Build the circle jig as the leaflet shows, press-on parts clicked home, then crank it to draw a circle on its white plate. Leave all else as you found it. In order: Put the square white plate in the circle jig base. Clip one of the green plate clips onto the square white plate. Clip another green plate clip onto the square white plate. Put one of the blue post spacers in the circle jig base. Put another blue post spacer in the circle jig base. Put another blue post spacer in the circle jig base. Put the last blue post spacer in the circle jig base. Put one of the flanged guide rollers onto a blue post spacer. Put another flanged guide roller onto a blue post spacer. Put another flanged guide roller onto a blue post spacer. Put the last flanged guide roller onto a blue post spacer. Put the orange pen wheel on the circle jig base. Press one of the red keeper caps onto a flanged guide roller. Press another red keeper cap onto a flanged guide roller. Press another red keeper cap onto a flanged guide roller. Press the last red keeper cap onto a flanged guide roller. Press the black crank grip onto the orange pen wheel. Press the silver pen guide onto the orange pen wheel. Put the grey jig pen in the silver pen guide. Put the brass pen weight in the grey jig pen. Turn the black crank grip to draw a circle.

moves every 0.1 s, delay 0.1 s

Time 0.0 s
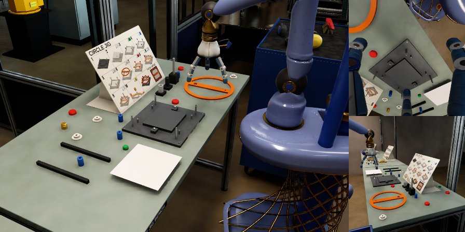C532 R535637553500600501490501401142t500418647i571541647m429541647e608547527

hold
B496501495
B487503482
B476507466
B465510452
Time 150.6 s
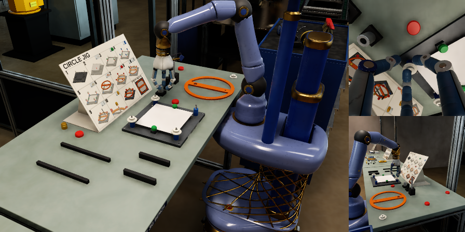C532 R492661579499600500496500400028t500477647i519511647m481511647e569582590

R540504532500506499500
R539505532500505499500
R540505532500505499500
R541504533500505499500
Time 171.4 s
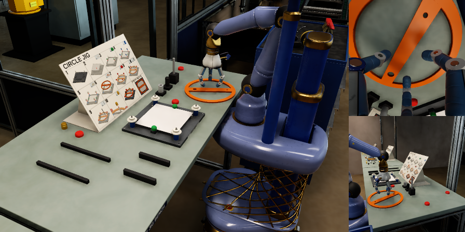C532 R547672609500600501495501400066t500458647i535520647m465520647e609582563

hold
R500500500500500499500
hold
R500502500
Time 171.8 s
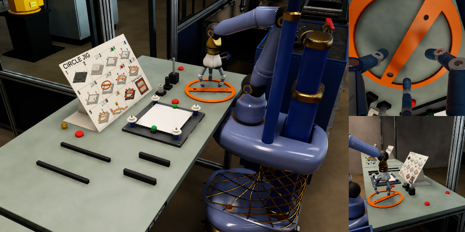C532 R547672609500600501496501400074t500455647i539522647m461522647e609583563

R499511500
R499519500
R499521500
R500519500
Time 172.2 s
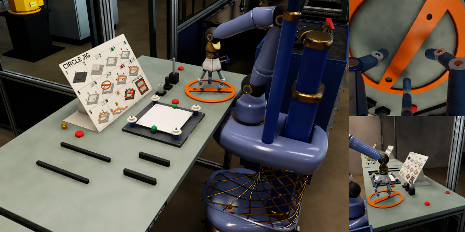C532 R547677609500600501496501400074t500455647i539522647m461523647e607582565

R500511500
hold
Rt500501500i499500500
Rt500507500i495497500m505497500
Rt500512500i490494500m510494500
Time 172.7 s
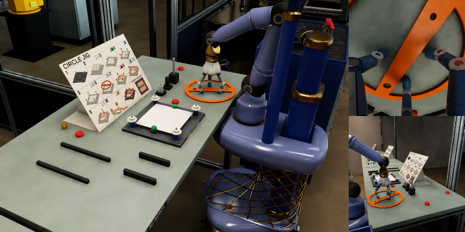C532 R546681609500600500496500400073t500455647i539522647m461522647e605581567

Rt500513500
Rt500512500i489494500m511494500
Rt500506500i495497500m506497500
Rt500501499i496497500m504498500
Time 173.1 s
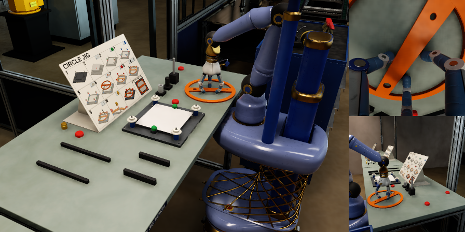C532 R546681609500600501496501400052t500467647i530517647m470517647e606581567

Rt500502499i499499500m501499500
Rt500513496i487492495m513492495
Rt500522491i475486488m524486488
Rt500529487i468481481m532482481
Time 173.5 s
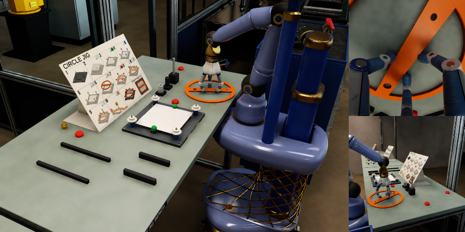C532 R546681609500600501496501400041t500470646i523515645m477515645e605581567

Rt500526488i479484487m521484487
Rt500522491i496486496m505486496
Rt500517494i508488502m492488502
Rt500513496i513491504m487491504
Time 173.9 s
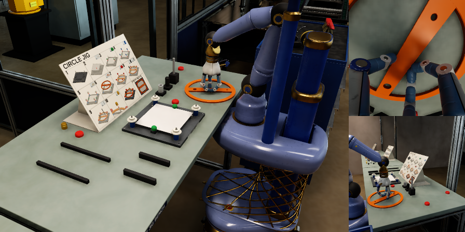C532 R546681609500600501496501400024t500470646i506514639m493514639e605581567

Rt500510497i516495505m485495504
Rt500505499i504498501m497498501
Rt500501500i493499497m507500498
Rt500500499i492499496m507499497
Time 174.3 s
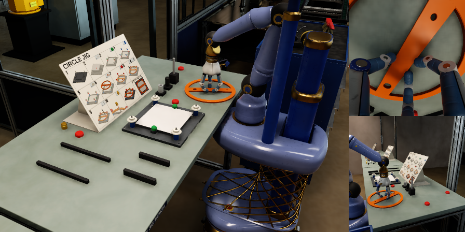C532 R546681609500600501496501400033t500469647i516514643m484514643e605581567

Rt500499499i494500497m505500497
Rt500498500i499501499m501501499
Rt500496500i501502500m498502500
Rt500489501i516506504m483506504
Rt500480501i524507505m476508505
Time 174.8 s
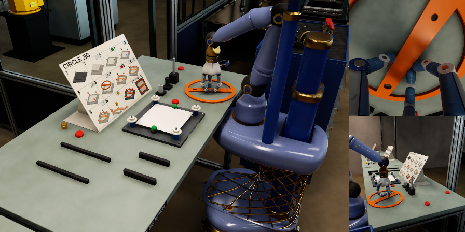C532 R547682609500600501496501400029t500469645i509515640m490515641e605581567

Rt500473500i529509505m472509505
Rt500470499i524508503m477508503
Rt500479498i517506501m482506501
Rt500499500i514505501m484505501
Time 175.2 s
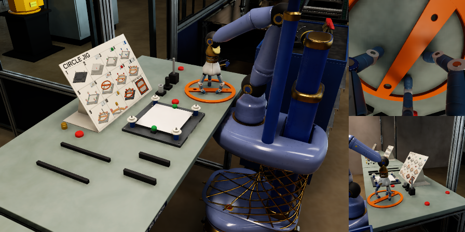C532 R547681609500600501496501400078t500442646i535523646m466523646e606581567

Rt500511501i511503500m487505500
Rt500513501i509503500m490504500
R500500498t500508501m493503500
R500498495
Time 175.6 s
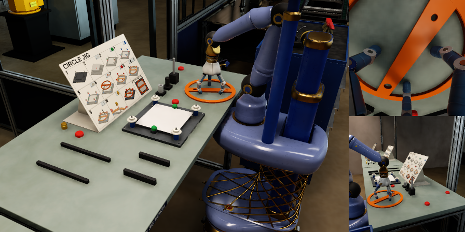C532 R547681609500600500496500400095t500444646i548527646m451527646e605581567

R499498494500500500500i499500501m499501501
R499501494i496498500m504498500
R500502495i495498500m506498500
Rm506498500
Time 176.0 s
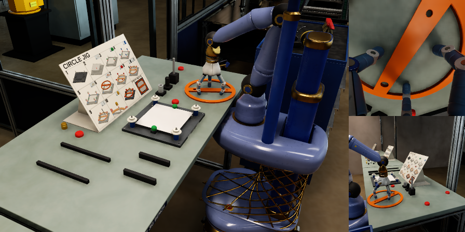C532 R546681606500600500496500400097t500447647i550528647m448529647e606581566

Ri497499500m505498500
R500501500m504498501
Rt500498500i498500501m503499501
Rt500503500i495498500m505497500
Rt500504500m505498500
hold
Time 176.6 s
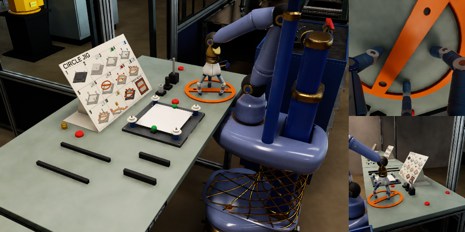C532 R546681606500600500496500400091t500447647i546526646m453527647e607582566

Rt500505500i495497500m505498500
Rt500505500
Rt500505500i496497500m505497500
Rt500505500i496497500m504497500
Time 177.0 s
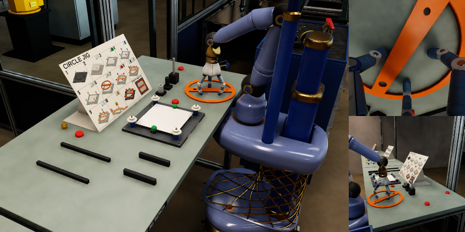C532 R546681606500600500496500400081t500453647i541524646m457525646e607582566

Rt500505500i496497500m504497500
Rt500505500i496498500m504497500
Rt500501500i496498500m504498500
Ri496498501m504498501
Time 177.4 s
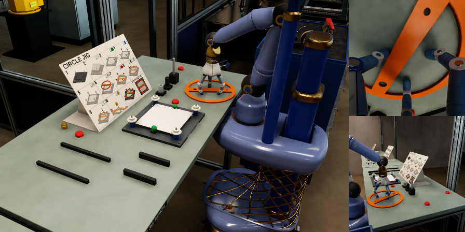C532 R546681606500600500496500400072t500457647i538521646m461523646e607582566

Rt500499500i496498501m504498501
Ri496498500m504498500
Ri495498500m505498500
Ri495497500m505498500
Ri496498500m504498500
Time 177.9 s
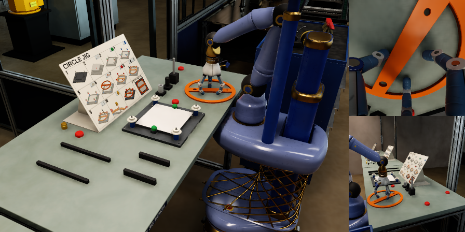C532 R546681606500600500496500400067t500456647i534519647m464521647e607582566

Ri496497500m504498500
Ri495497500m504497500
Rm504497500
Ri495498500m504497500
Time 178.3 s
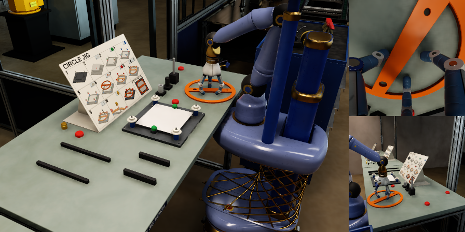C532 R546681606500600500496500400062t500456647i530517647m467519647e607582566

Ri496498500m504498500
Ri496498500m505498500
Ri496498500m505498500
Ri496498500m504498500
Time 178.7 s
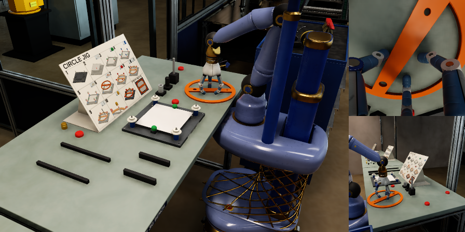C532 R546681606500600500496500400056t500456647i525515647m470517647e607582566

Ri496498500m504498500
Ri496498500m504497500
Ri496498500
Ri496498500m504498500
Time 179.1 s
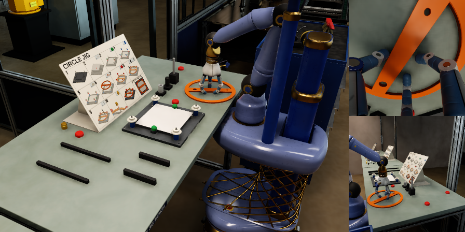C532 R546681606500600500496500400050t500456647i521513646m474515646e607582566

Ri496498500m504498500
Ri496498500m504498500
Ri496498500m504498500
Ri496498500m504498500
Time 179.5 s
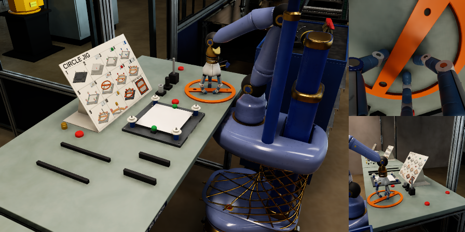C532 R546681606500600500496500400044t500456647i517510646m478513646e607582566

Ri496498500m504498500
Ri496498500m504498500
Ri496498500m504498500
Ri496497500m504498500
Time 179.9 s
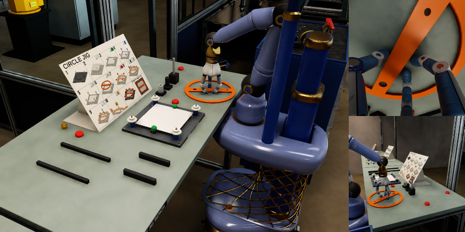C532 R546681606500600500496500400037t500456647i513508646m482511646e607582566

Rm504498500
Ri497498500m503498500
Ri496498501m503498501
Ri496498500m503498500
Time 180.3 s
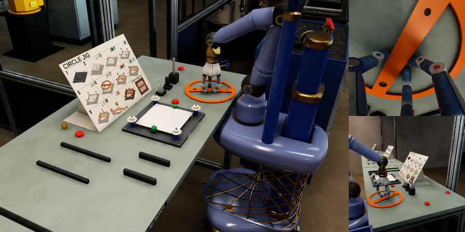C532 R546681606500600500496500400031t500456647i509506646m486508646e607582566

Ri496497500m504498500
Ri496497500m505497500
hold
Rm504498500
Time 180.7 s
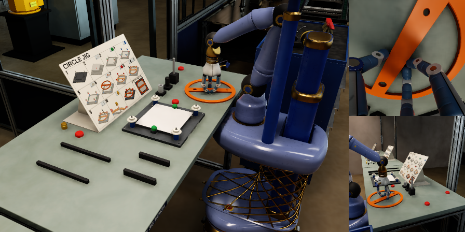C532 R546681606500600500496500400026t500456647i505504647m490506646e607582566

Rm505497500
Ri498498499m502499499
Rt500509498i489493493m511494493
Rt500517496i480488485m519489486
Rt500522494i475486480m524487481
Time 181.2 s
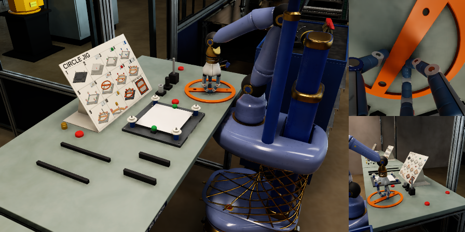C532 R546681606500600500496500400021t500457646i504503647m493503646e607582566

hold
Ri476486481m523488483
Rt500520495
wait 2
R500497500t500517496i478487483m520489485
R499492500t500512498i483490488m516492490
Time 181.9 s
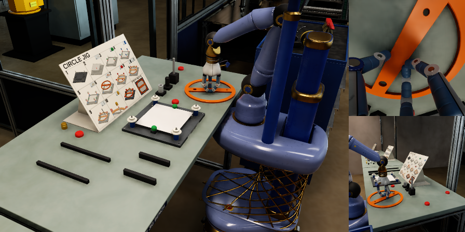C532 R546681606500600501496501400015t500464645i503501646m493501645e607582566

R496488498499501500500t500507499
R492484494500502500500t500509498i483492488m517494490e501501494
R486485488500504500500t500510497i481492487m518494489
R481487483500506500500t500511497i480491486m519493488
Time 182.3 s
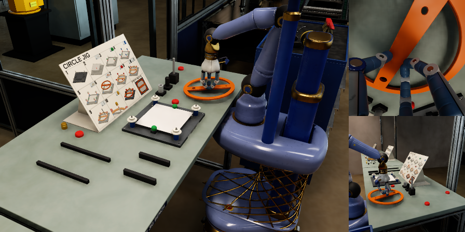C532 R544675604500600501494501400016t500463646i504499646m493500645e608582564

R477488480500507500500t500512497i479491485m520493487
R474488478499508500500t500513496i478490484m520493486
R472487476499509500500i477489483m521493486
R470486475499509500500t500511496i478486481m517498489
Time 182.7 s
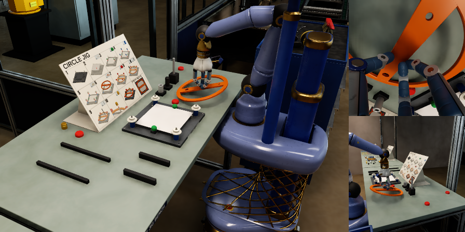C532 R533670594500600501482501402013t500471644i497502644m504490636e605581565

R469487474500509501500t500508498i487489487m508503499
R470487474500510501500t500493505i512504507m485516517
R481491483499506501500t500495505i512504507
Rt500498505
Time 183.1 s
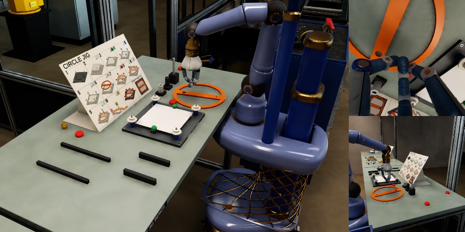C532 R520664583500600501469501405013t500475644i496502644m510489635e598580570

Rt500506501
R500500500500500500500t500482502
Rt500460499
R501500501t500483502i506501498m491509501
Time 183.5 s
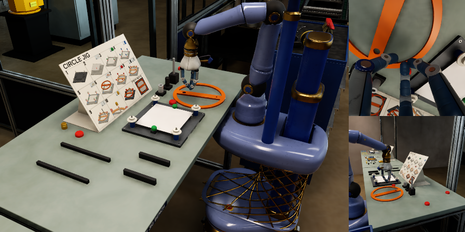C532 R520664583500600501468501405014t500467648i506505649m496498646e597580570

R505503505t500523498i510504498m488511500
R508506508500499500500t500529499i514508499m484512500
R510507509t500513497i517510500m483511500
R510508509t500492498i517510500m483511500
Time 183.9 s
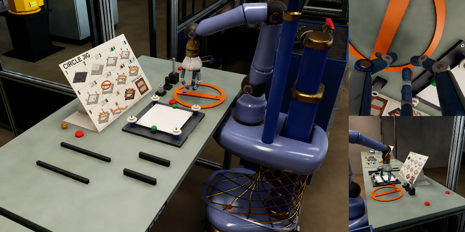C532 R522666585500600500469500405026t500474648i516509647m484509646e598580570

R510508509500499500500t500485499i517510500m483510500
R510507509t500483500i517510500m483510500
R509507509t500483500i517509500m483509500
R509507509500499500500m488507500
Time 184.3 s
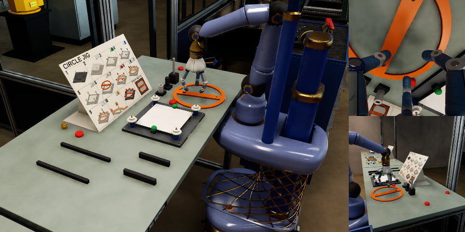C532 R526669589500600500470500405068t500457647i536521647m464521647e601580568

R510507509
R509506508
R505503505
hold
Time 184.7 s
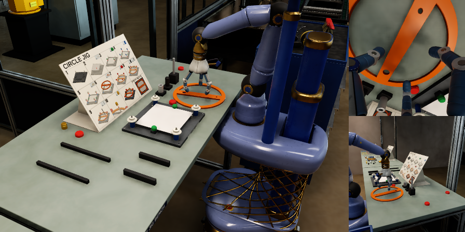C532 R530672593500600500471500404087t500448646i545525647m455526647e602581567

R500500500
hold
R500502500
R500511500
R501519500500499500500
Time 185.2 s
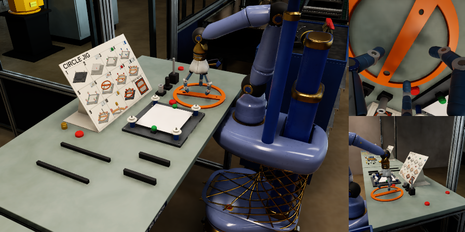C532 R530673593500600500471500404088t500448646i545526647m455526647e602581568

R501522500
R500519499
R500510499
R501503500
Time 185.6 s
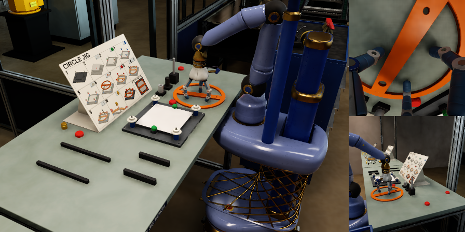C532 R530681593500600500472500404088t500448646i545525647m455526646e599580571

Ri500501500
Rt500504500i497499500m504498500
Rt500505500i495498500m505497500
R500502500
Rt500505500m505497500
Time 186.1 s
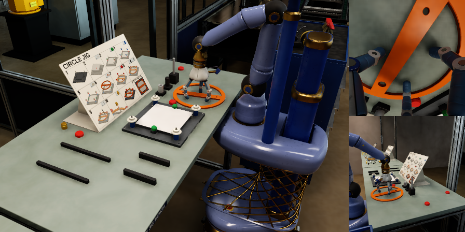C532 R531681593500600500472500404086t500450646i544526646m455526646e599580571

Rt500505500i496497500m505498500
Rt500505500i496497500
Rt500505500i496497500m505498500
Rt500505500i496498500
Rt500501500i496498500m504497500
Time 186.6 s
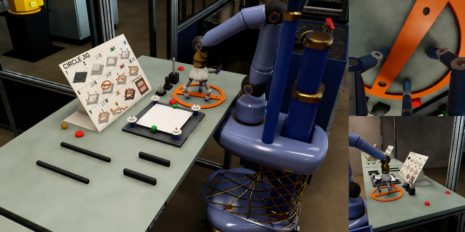C532 R531681593500600500472500404078t500455647i541524646m459524646e599580571

Rt500499500i496498501m504497501
Ri496498501
Rm504498501
Ri495498500m504498500
Rm505498500
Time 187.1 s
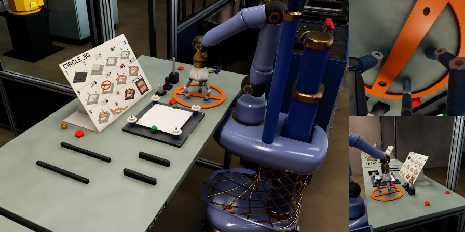C532 R530681593500600500472500404073t500455647i539522647m462522647e599580571

Ri495498500m505498500
Ri495498500m504498500
Rm504498500
Ri495498500m504498500
Rm504498500
Ri496498500m504498500
Ri496497500m504498500
Ri496497500m504498500
Rm504498500
Ri496498500m504498500
